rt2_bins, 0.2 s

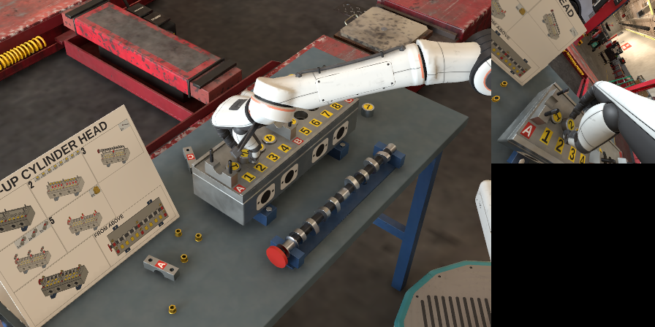R 769 -24 153, -19 -22 -96, 77 -64 -1, 16, tips 21 40 177, 21 91 179, 10 64 89, -14 61 79, -31 59 72. Base. Camera 691 1104 1178, 5 -73 -68, -100 -7 0

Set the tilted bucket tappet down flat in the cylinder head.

0 128 128 129 128 128 128 223 127 122 129 127 134 129 128 128 128 128 128 128 128 128 128 128 128 128
